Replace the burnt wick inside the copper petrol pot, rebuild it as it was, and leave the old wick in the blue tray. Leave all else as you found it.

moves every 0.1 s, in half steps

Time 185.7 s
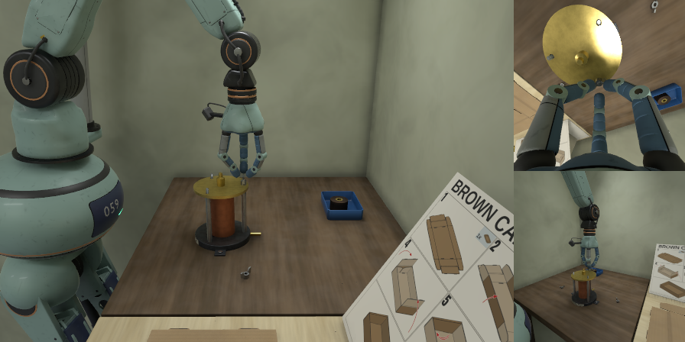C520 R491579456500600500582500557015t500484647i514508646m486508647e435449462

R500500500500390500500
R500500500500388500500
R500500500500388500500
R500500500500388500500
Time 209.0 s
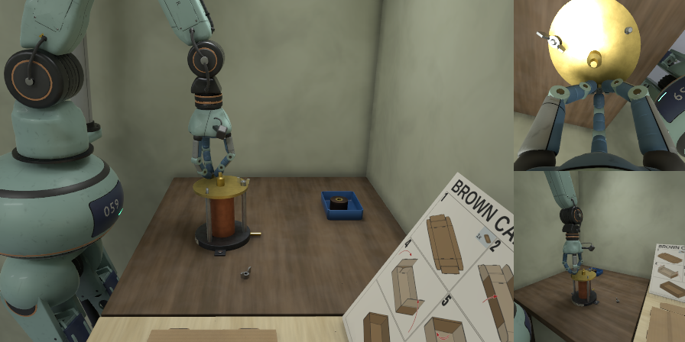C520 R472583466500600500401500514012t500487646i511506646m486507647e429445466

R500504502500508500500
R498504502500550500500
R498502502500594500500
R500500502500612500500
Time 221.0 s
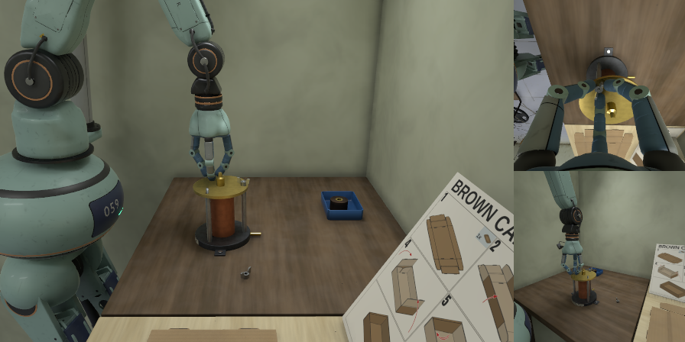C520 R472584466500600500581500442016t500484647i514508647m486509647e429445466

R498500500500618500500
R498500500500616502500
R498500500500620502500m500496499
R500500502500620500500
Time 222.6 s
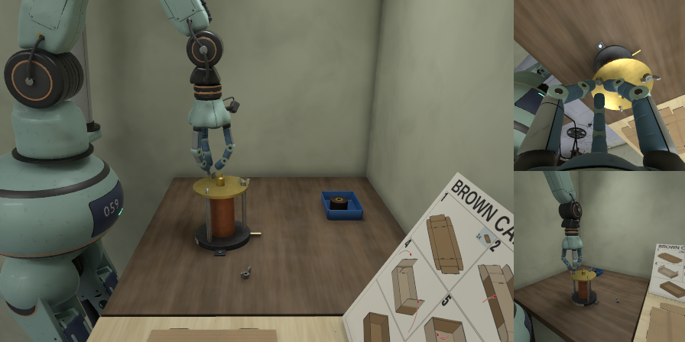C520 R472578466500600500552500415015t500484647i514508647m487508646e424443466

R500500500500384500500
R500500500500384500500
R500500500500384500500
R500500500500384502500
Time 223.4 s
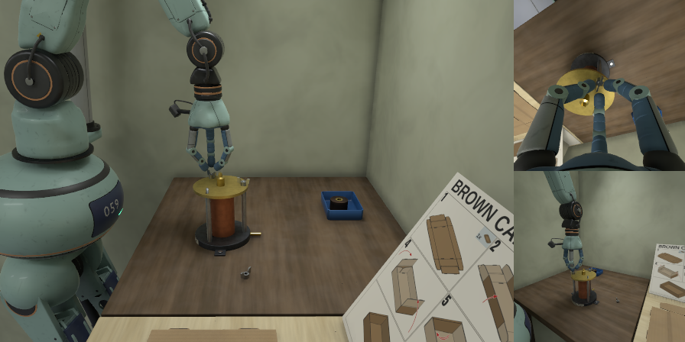C520 R472579466499600500574500567015t500484647i514508647m486508647e425443466

R500500500500384500500
R500500500500384500500
R500500500500384500500
R500500500500386498500
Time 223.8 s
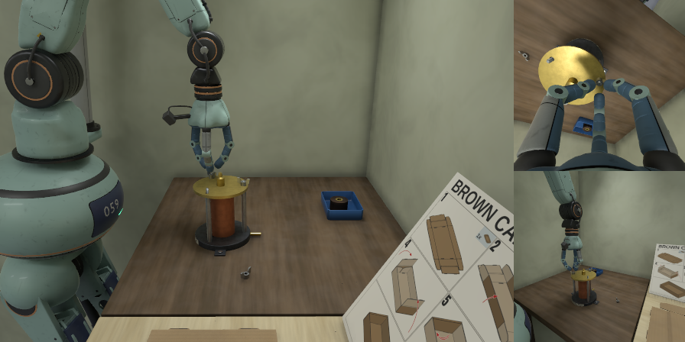C520 R472579466499600500495500600015t500484647i514508647m486508647e425443466

R500500500500384498500
R500500500500384500500
R500500500500382500500
R500500500500384500500
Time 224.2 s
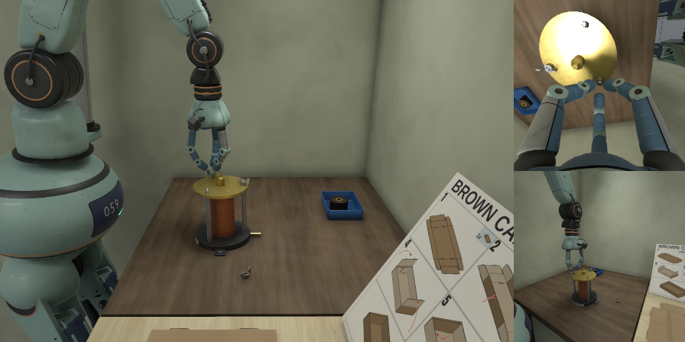C520 R472579466500600500420500559015t500484647i514508647m486508647e424443466

R500500500500394500500
R500500500500434500500
R500500500500476500500
hold
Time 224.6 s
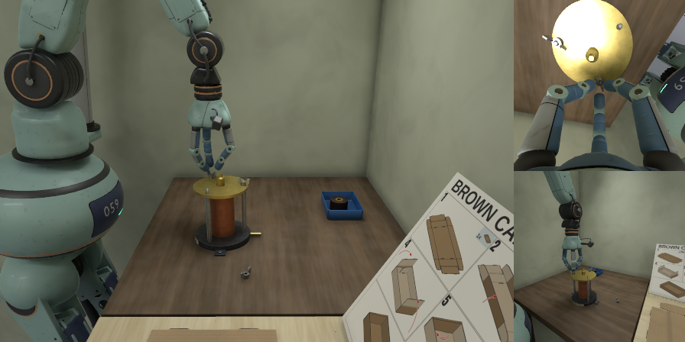C520 R472579466500600500403500523015t500484647i514508647m486508647e424443466

hold
R500512500500502500500
R500524500
R500524500500502500500
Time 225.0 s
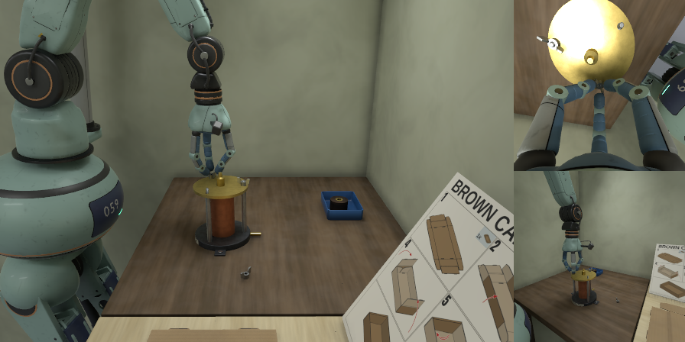C520 R472582466500600500403500524015t500484647i514508647m486507647e427444466

R500520500500510500500
R498512500500546500500
R500504500500588500500
R498500498500606500500
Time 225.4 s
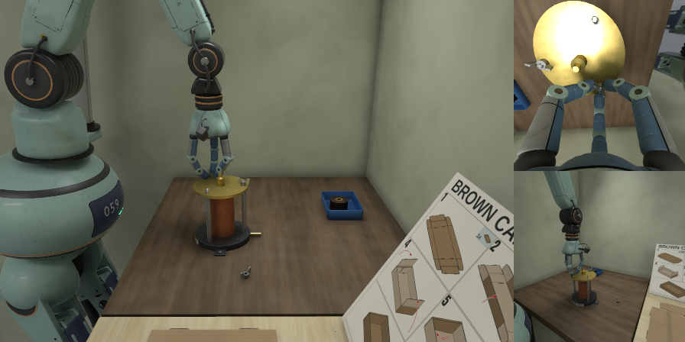C520 R472584467500600500417500556016t500484647i514508647m486508647e429446466

R498500498500608500500t500500499
R498500500500612500500
R500502500500610500500
R500500500500610502500
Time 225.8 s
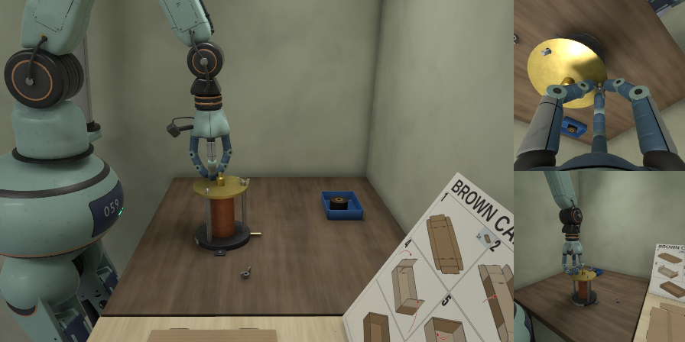C520 R472584466500600500496500600016t500484646i514508647m486508647e429446466

R498500500500610502500
R498500500500608500500t500501500
R500500500500610500500
R500500500500610500500
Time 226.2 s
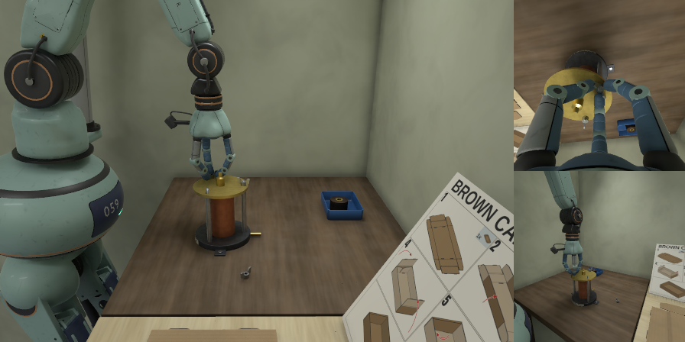C520 R472584466500600500564500577016t500484646i514508647m486508647e429446466

R500500502500608500500t500501500
R500500502500610500500
R500500502500610500500
R500500500500610500500
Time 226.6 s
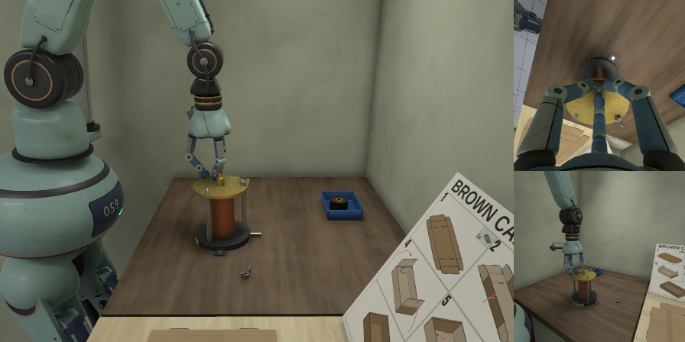C520 R472584466500600500600500495016t500484647i514508647m486508647e429446466

R500500500500612500500
R502500502500612500500
R502500502500612500500t500502500
R502500500500612500500
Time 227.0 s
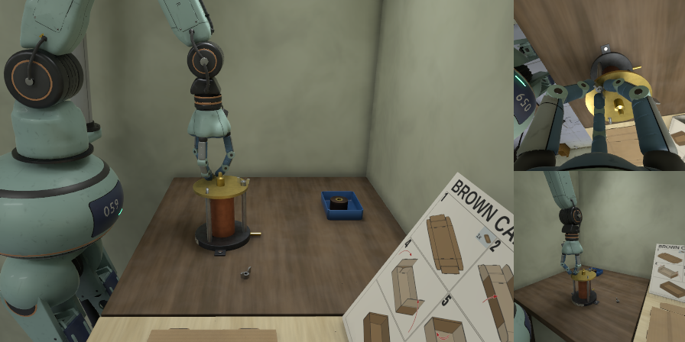C520 R472584466500600500570500428016t500484647i514508647m486508647e429446466

R502500500500610500500
R502500500500610500500
R502500500500608500500
R500500500500608500500
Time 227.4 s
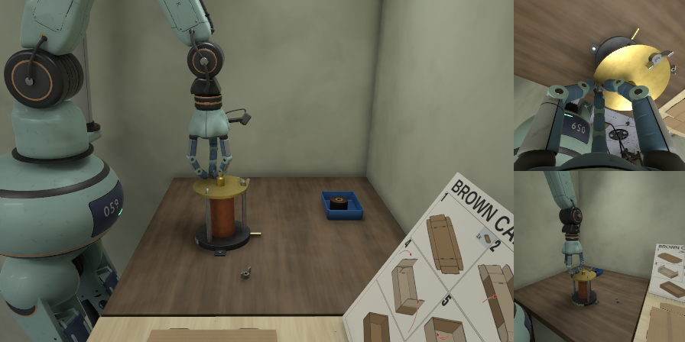C520 R472584467500600500484500401016t500484647i514508647m486508647e429446466

R500500498500612500500t500501499
R502500498500612500500
R502500500498608500500
R500500500498610500500t500502499
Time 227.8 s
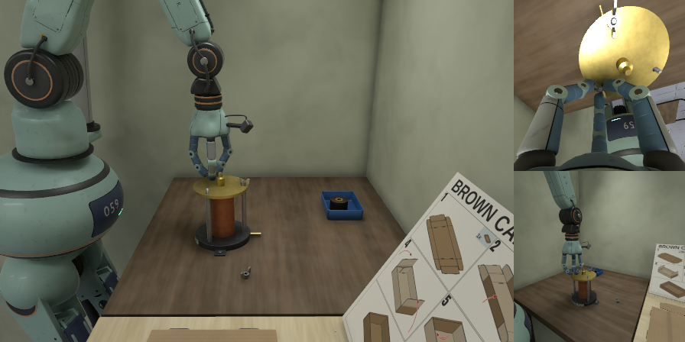C520 R472584467500600500416500445016t500484647i514508647m486508647e429445466

R500500498500604500500
R500500496500566500500
hold
R498500498500504500500
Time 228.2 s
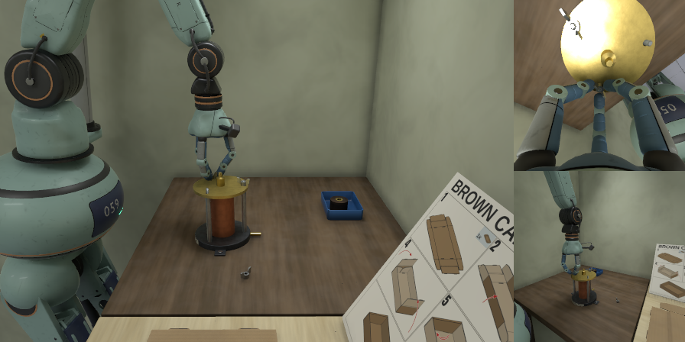C520 R472584467500600500402500482016t500484647i514508647m486508647e429445466

hold
Rt500499499i503501500m497502500
Rt500498499
R500500498t500498499
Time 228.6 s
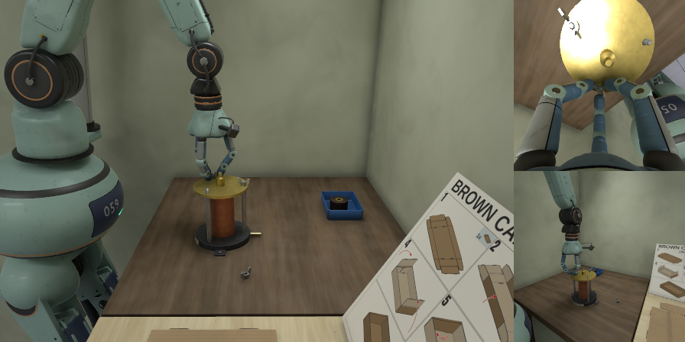C520 R472584467500600500401500483019t500482646i515509647m485509646e429445466

Rt500498499
R500498498
R498482500
R500460498500496500500
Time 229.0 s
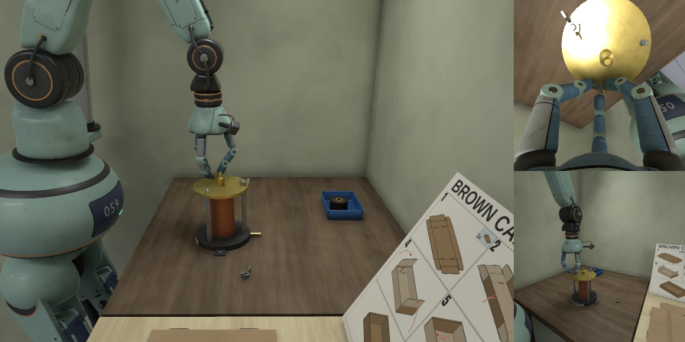C520 R472582466500600500402500483023t500480646i516509647m483510647e428445466

R507450483500478500500
R517450461500454500500t500500501
R527466440500424502500
R532486426500402502500
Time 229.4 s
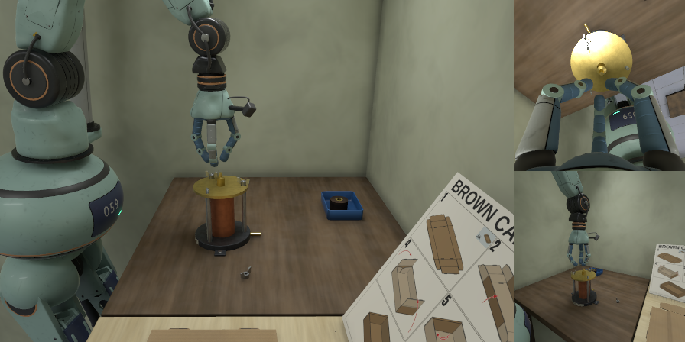C520 R475572458500600500413500451023t500480646i516509647m483510647e421442464

R537496419500392500500
R535500417500388500500
R535502417500388500500
R535502419500388498500
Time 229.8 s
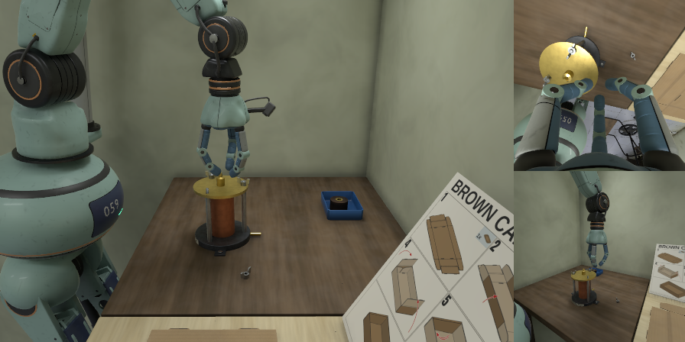C520 R484572438499600501488501401023t500480646i516509647m483510647e427445457

R534512421498388498500
R532524424498390498500
R529544434500388500500
R522562448500390500500
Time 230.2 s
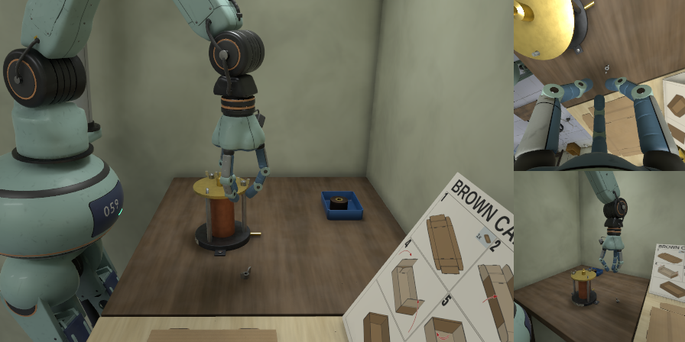C520 R490578424499600501558501419023t500480646i516509647m483510647e436452448

R517574461498390498500
R512582471498388498500
R507586483498388498500
R505586488500392498500
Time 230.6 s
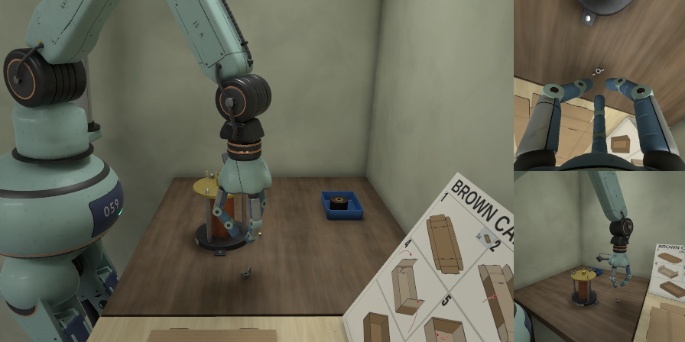C520 R493598417500600500600500499023t500480646i516509647m483510647e447462441

R502578494500412500500
R500562498500438500500
R500536500500464498500
R500512500
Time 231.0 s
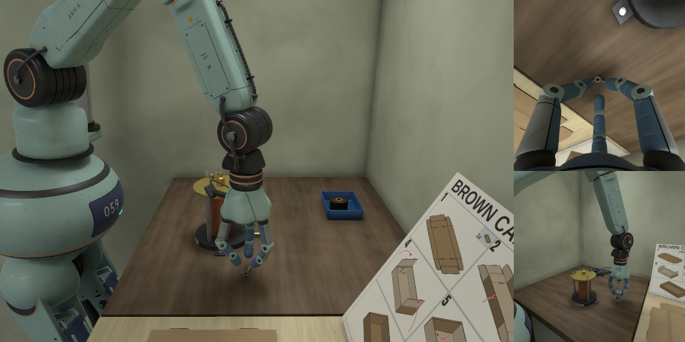C520 R493609416500600501593500538023t500480646i516509647m483510647e454471437

hold
hold
hold
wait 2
R496522498
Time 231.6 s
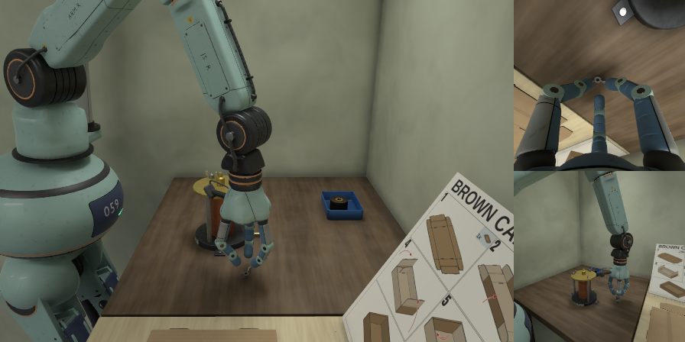C520 R493609416500600501592500538023t500480646i516509647m483510647e454471437

R494544496498502500500
R498542498
R500526500500500500500
R500512500
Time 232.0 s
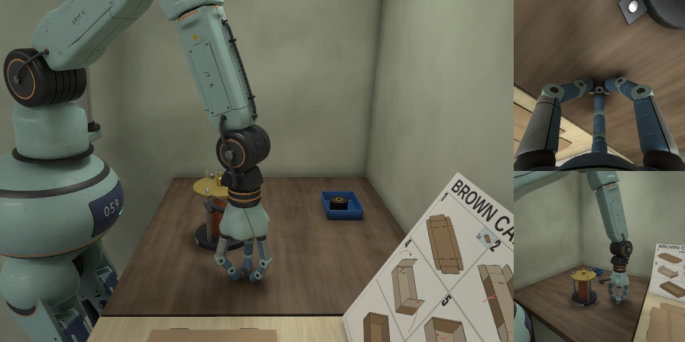C520 R492617416500600500593500538022t500480646i516509647m483510647e458476435

hold
Ri501501500
hold
Rt500504500i496498500m504498500
hold
Rt500504500
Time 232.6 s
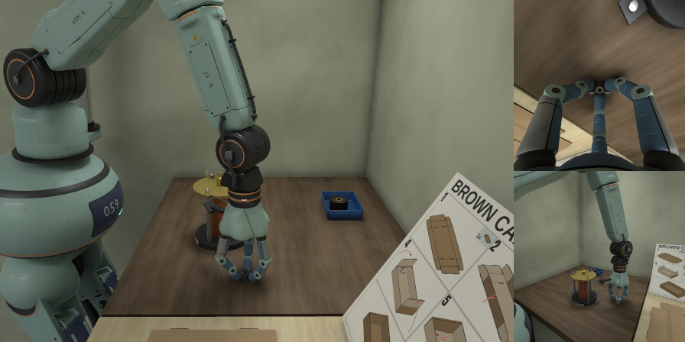C520 R492617415500600500593500538020t500482646i516509647m485509646e458477435

Rt500504500i496498500m504498500
Rt500503499i496498498m504498498
Ri496498498m504497498
Rt500503499i496498498m504497498
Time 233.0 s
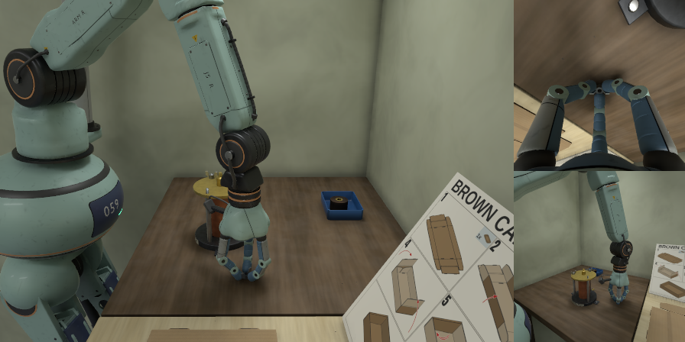C520 R492617415500600500593500538012t500486646i512506646m488507646e458477435

R500494500
R500480500500496500500
R500456500500478500500i497500499m505498498
R498432502500454500500
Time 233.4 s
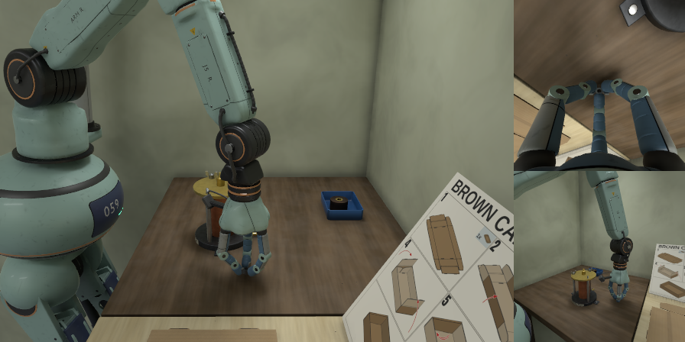C520 R492612415500600500590500544011t500487646i511506646m488507646e455473436

R496408506500428500500
R493394509500410502500
R491388515500402502500m504497498
R484388523502398500500
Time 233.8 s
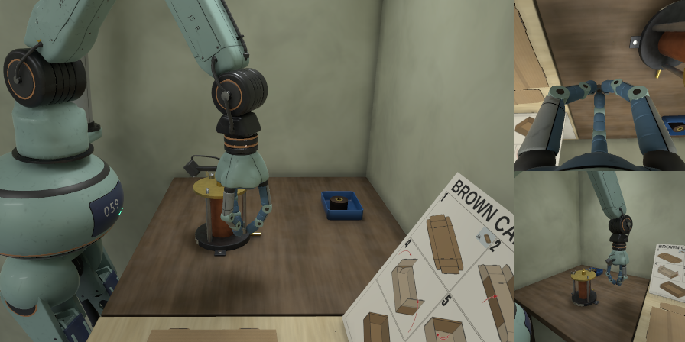C520 R491589418500600500545500589011t500487646i511506646m488507646e443458443

R473402538502400500500
R460418553500400502500
R448448572500400502500
R441480584500398500500
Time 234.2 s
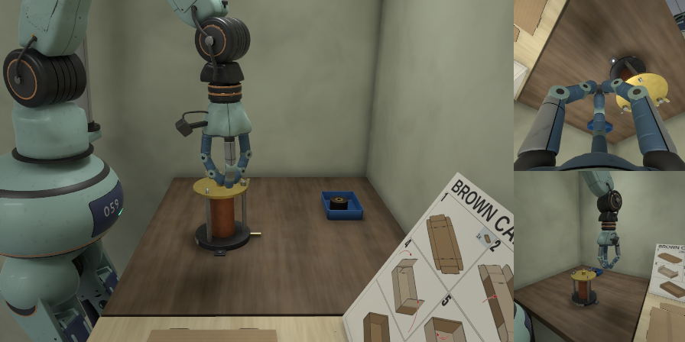C520 R484572427500600500480500598011t500487646i511506646m487507646e428446453

R443504580502400500500
R448518570502402502500
R468534544500422502500
R486540519500446500500
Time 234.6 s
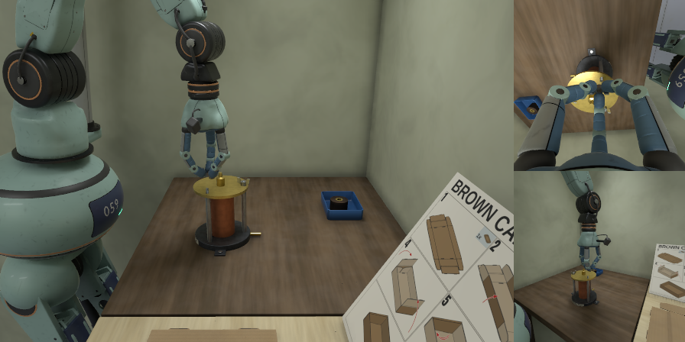C520 R472575444500600499416500555011t500487646i511506646m487507646e423443458

R496528506502470500500
hold
Ri497501500m505498498
R500500500
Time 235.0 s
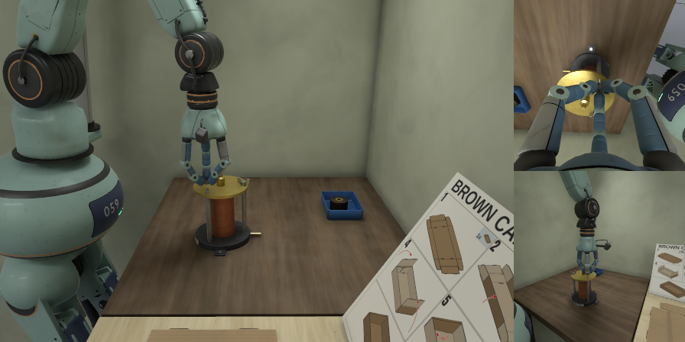C520 R472579445500600500410500543011t500487646i511506646m488507646e425444458

hold
hold
hold
R500510500i497498498m504497498
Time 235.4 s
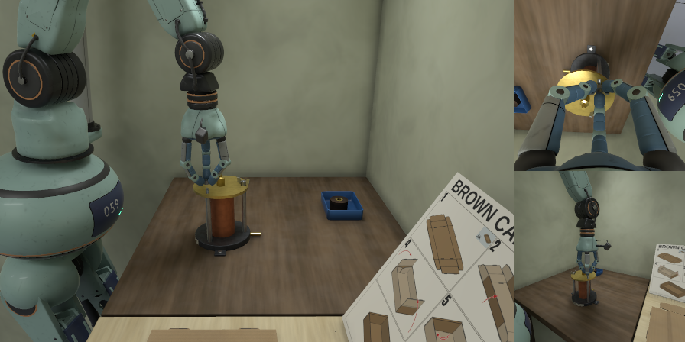C520 R472579445500600500410500543011t500487646i511506646m488507646e425444458

R502520498
R502522498
R500518498
R500510500
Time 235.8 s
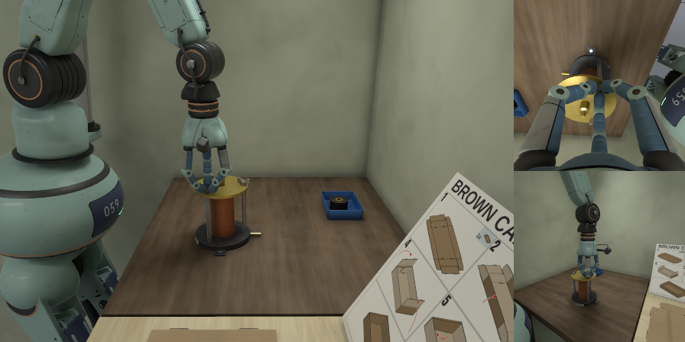C520 R472583444500600500410500543010t500487646i511505646m487507646e429446457

Ri497500499m505498498
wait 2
Rt500501499i499500499m502498499
Rt500499500i500499500m500499500
Rt500498500i501500500m499500500
R500502502
R500504504500526500500
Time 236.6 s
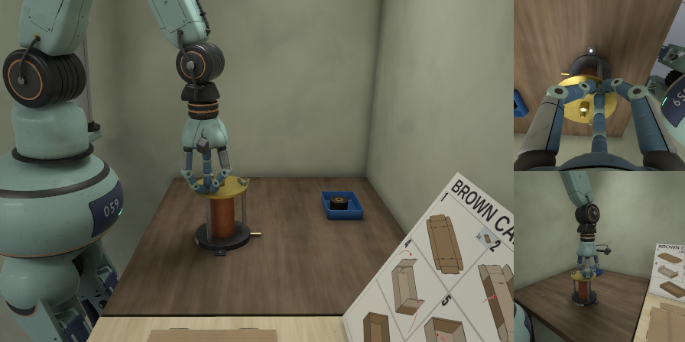C520 R472584445500600500411500546013t500486646i513505646m487508647e429446457

R500502502500574500500i500501500
R500500500500606500500
R500500502500616500500
R500502502500618502500i498503499
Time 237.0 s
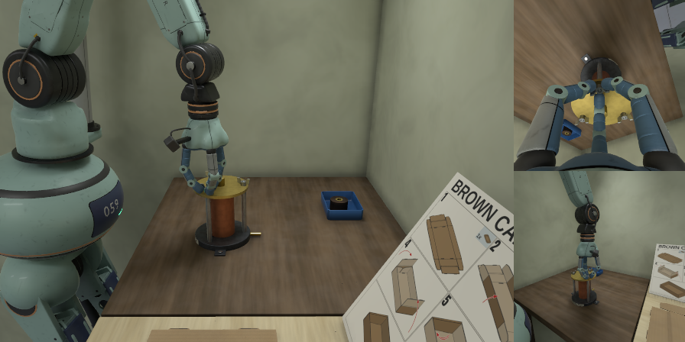C520 R472584445500600500459500591014t500485646i514504646m487508646e429446457

R500502502500618502500i497504499
R500500500500618500500
R500500500500620500500
R502500500500618500500i497504500
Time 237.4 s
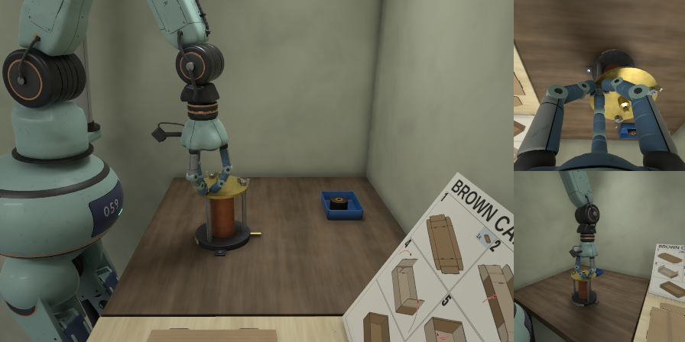C520 R472584445500600500555500583013t500485646i513505645m487508646e430446457

R502500500498618500500i497504500
R502500500498618500500i497505500
R502500500500618500500
R504500500500618500500
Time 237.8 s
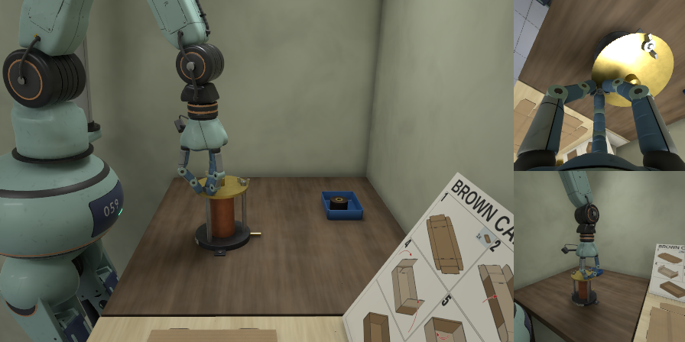C520 R472584445499600500598501520013t500485646i513506645m487508646e430446457

R504500498500620500500i497504501
R502500498500618500500
R502498498500618500500
R502500498498618500500
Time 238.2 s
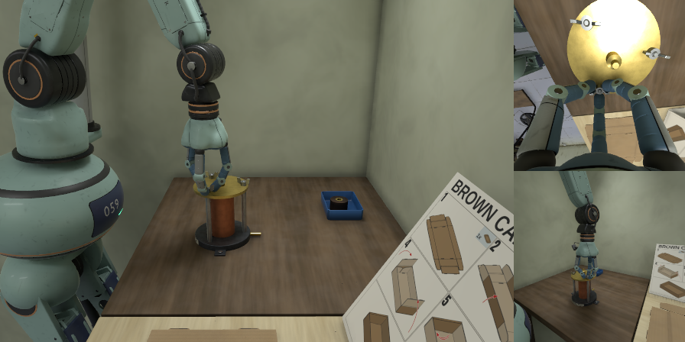C520 R472584445499600500569501428013t500485646i512506647m487508646e430446457

R500500498498620500500
R500500498500620500500
R500500498500620500500i498503499
R498500498500618500500
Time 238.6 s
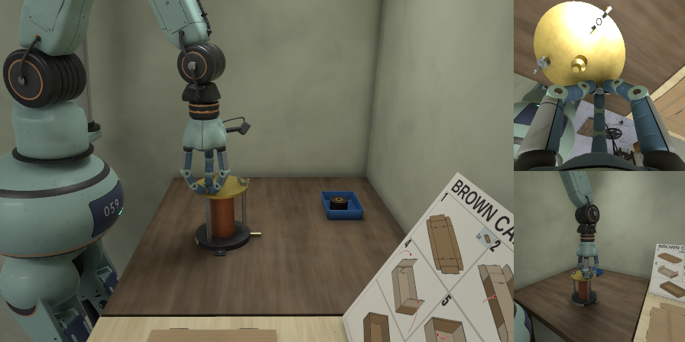C520 R472584445499600500487500401013t500485646i512506646m487508646e430446457

R498500498500620500500
R498490498498592500500
R498470500498544500500
R498464500500488500500
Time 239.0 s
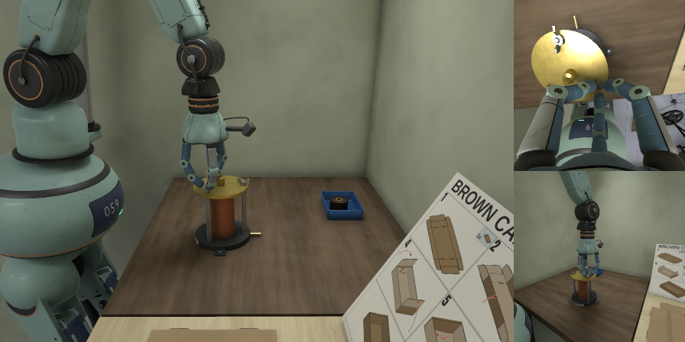C520 R472580445500600500440500420014t500485646i512508646m487508646e427445458

R498480500500430500500
R500496500500398500500i500499500
R502500500500390500500i502498500
R500500500500390500500t500499501i503498501
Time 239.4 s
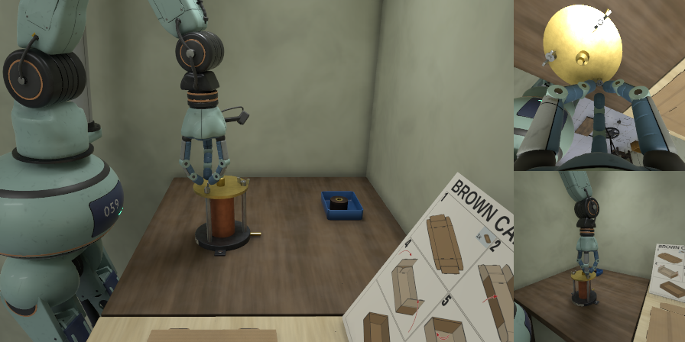C520 R472578445500600500511500401014t500485646i512508646m487508646e425444458

R500500500500390500500
R500500500500388500500
R500500500500388500500
R500500500500390500500i500501500
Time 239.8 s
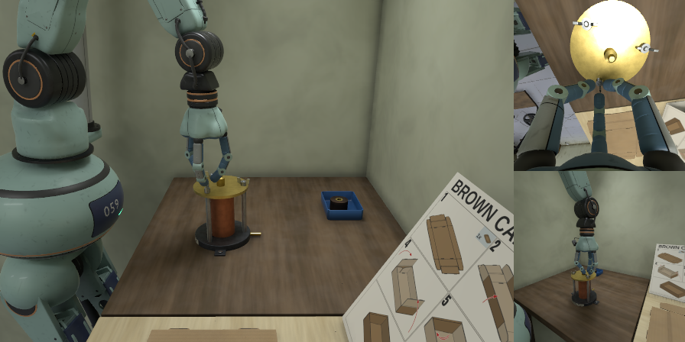C520 R472578445500600500582500442015t500484647i513507647m487508646e425444458

R500500498500388500500
R500500498500388502500
R500500500500390502500
R500502502502388500500
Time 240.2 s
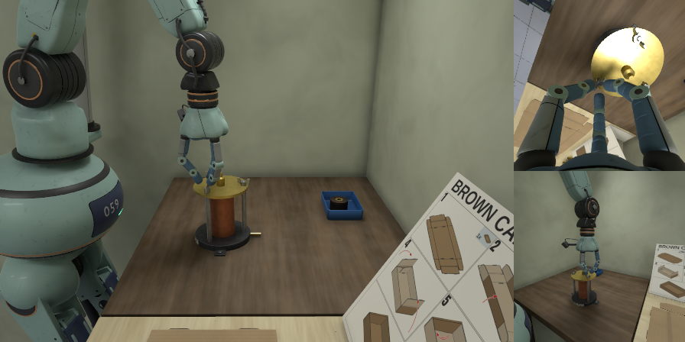C520 R472578445500600500599500512015t500484647i513508647m487508646e425444458

R500500500502388500500
R500500500500390500500
R500500500500388500500
R500500500500386500500
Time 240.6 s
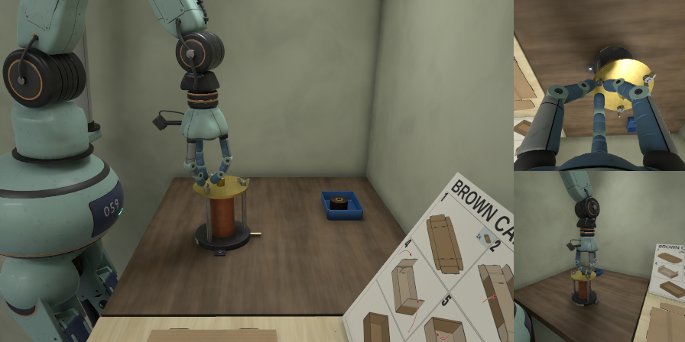C520 R472579445499600500546500589015t500484647i513508647m487508646e425444458

R500500500500390500500
R500500500500390500500
R500500500500388500500
R500500500500414498500
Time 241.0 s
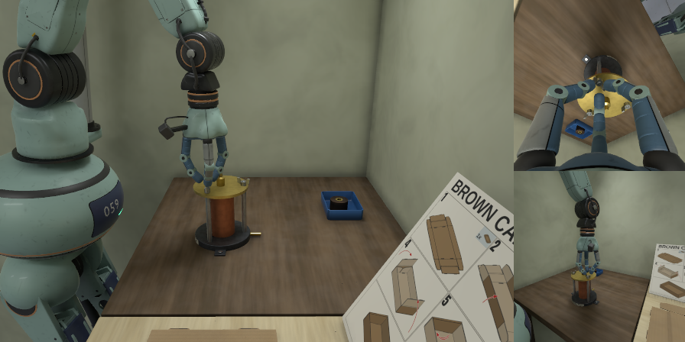C520 R472579445499600500467500595015t500484647i513508647m487508646e425444458

R500500500500460500500
R500500500500490500500
hold
hold
